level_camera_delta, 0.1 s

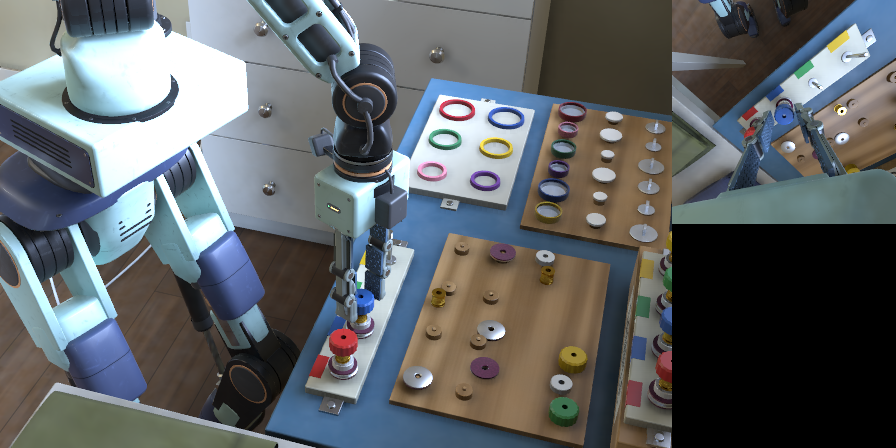R 31 795 875, 1 100 -1, 66 0 76, 39. Base. Camera 873, 0 62 78, 100 0 0

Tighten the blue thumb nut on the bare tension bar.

R500500500500463500500 B500500500
